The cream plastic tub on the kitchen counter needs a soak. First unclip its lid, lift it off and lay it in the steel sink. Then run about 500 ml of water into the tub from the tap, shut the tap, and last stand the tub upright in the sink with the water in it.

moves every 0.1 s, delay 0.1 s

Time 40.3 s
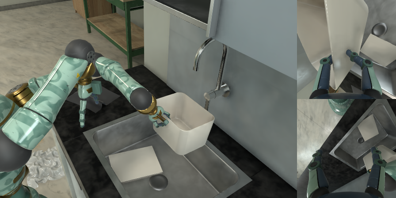C536 R461609383500600500522500597083t500450596i500549597e430595337 L518650411547583530430556456000t500504595i500494596e455611441

L518517463
L513526472
L508534482
L503542492
L500548498e502525490
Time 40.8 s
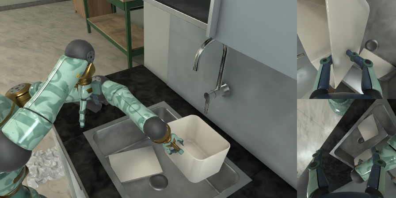C536 R461609383500600500522500597083t500450596i500549597e430595337 L527665395547583530430556456000t500504595i500494596e459623425

L498550500
L497550501
L497547501
L498542501
L497532503
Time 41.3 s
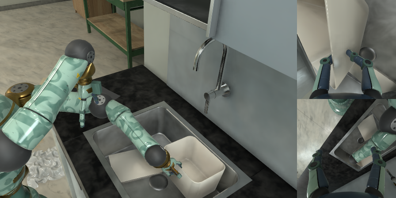C536 R461609383500600500522500597083t500450596i500549597e430594337 L527693396547583530430556456000t500504595i500494596e459638420

L495521504
L496512503
L497507502
hold
hold
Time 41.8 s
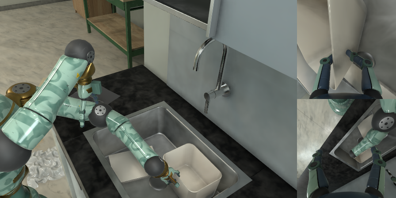C536 R461609383500600500522500597083t500450596i500549597e430594337 L526702397547583530430556456000t500503595i500493596e459642420

hold
Lt500496498i500509496
Lt500501500i500501500
Lt500502500i500498500
L498500501t500504500i500496500
Lt500512501i500490500
Lt500519501i500486500
Lt500514501i500490500
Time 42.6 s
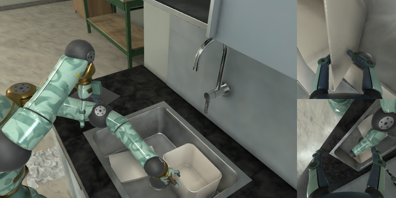C536 R461609383500600500522500597083t500450596i500549597e430594337 L526702397547583530430556456013t500511596i500486597e459643420

Lt500507500
hold
hold
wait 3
L497499501
hold
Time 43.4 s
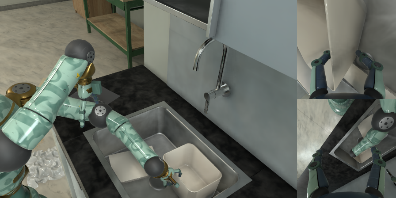C536 R461609383500600500522500597083t500450596i500549597e430594337 L526702397547583530430556456032t500521596i500479597e459643420

L497499501
hold
hold
hold
L497494500
L496489499
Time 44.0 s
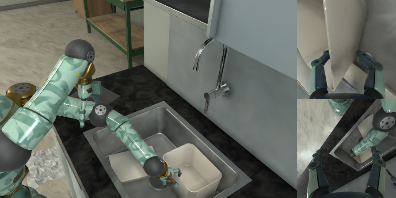C536 R461609383500600500522500597083t500450596i500549597e430594337 L525702397547583530430556456032t500521596i500479597e459642421

L495481498e502486503
L494473497e502479505
L493466496
L492460496
L491457496
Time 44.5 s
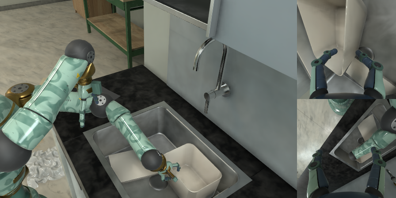C536 R461609383500600500522500597083t500450596i500549597e430595337 L523689396547583530430556456032t500521596i500479597e460630426

L491459495
L493468496
L495479497
L497490499
L498497500
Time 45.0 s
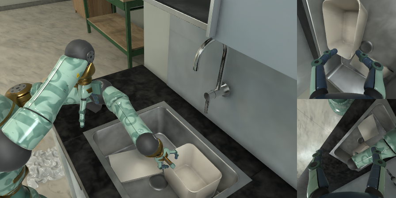C536 R461609383500600500522500597083t500450596i500549597e430595337 L520672394547583530430556456032t500521596i500479597e459623428

hold
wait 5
L499500499499500500500
L500504497495501500500
L502509495487502501500
L505513494478502501500
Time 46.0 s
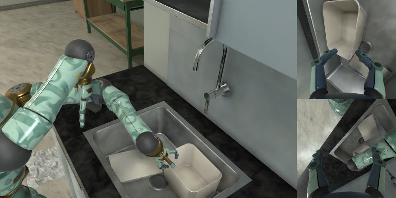C536 R461609383500600500522500597083t500450596i500549597e430595337 L521674393547585525429553454032t500521596i500479597e459624430

L508513495471501499500e499523524
L513509499466500497500e496531530
L519500509462497492500e493532534
L525489524461493487500e487530539
L528478542463490483500e483527540
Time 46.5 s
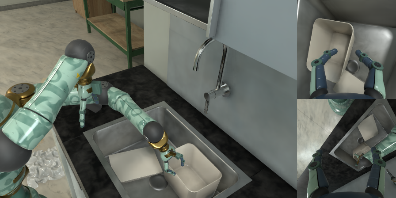C536 R461609383500600500522500597083t500450596i500549597e430595337 L529678393554579473433521429032t500521596i500479597e456639448

L527470558467487479500e480524539
L522463569472485476500e477518537
L515460573479485475500e477513532
L507460569485486477500e478508527
L501465557490489481500e483504520
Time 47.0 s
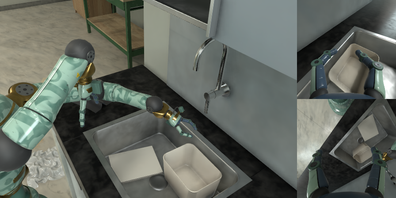C536 R461609383500600500522500597083t500450596i500549597e430595336 L542659428587530460458501409032t500521596i500479597e444647468

L498474540494492486500
L497485521497495492500
hold
L498498499
hold
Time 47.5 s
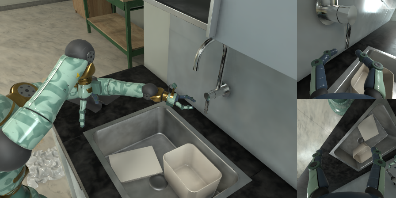C536 R461609383500600500522500597083t500450596i500549597e430595336 L543649444594511468468500405032t500521596i500479597e440648472

hold
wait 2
L497498497
hold
L497499497
hold
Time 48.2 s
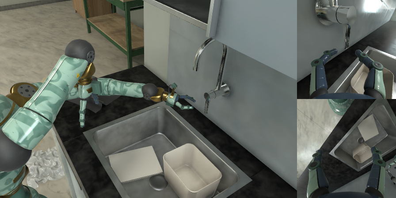C536 R461609383500600500522500597083t500450596i500549597e430595337 L542649444594511468468500405032t500521596i500479597e440648472

hold
Lt500499500i500501500
L499499498t500496500i500505500
L500499498
Lt500496500i500505500
Lt500496500i500505500
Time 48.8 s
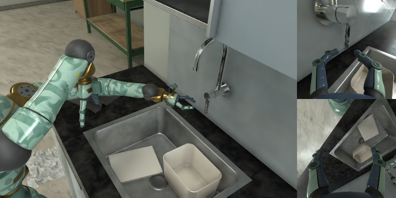C536 R461609383500600500522500597083t500450596i500549597e430595337 L543650443594511468468500405024t500518596i500482597e440648472

Lt500496500i500505500
Lt500496500i500505500
Lt500496500i500505500
Lt500496500i500505500
Lt500496500i500505500
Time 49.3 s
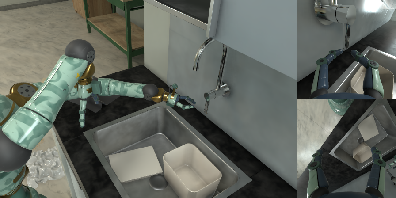C536 R461609383500600500522500597083t500450596i500549597e430595337 L543649443594511468468500405012t500512596i500489597e440648472

Lt500496500
Lt500495499i500508497
L498498498t500498500i500501500
L501499497t500496498i500508496
L505500496t500501501i500497501
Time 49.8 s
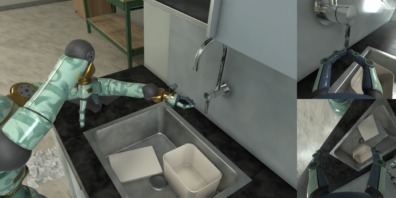C536 R461609383500600500522500597083t500450596i500549597e430595337 L543649443594511468468500405000t500507596i500496596e441648471

L510500495t500501501
L515500495
L516500495501500499500
L512500494
L506500495
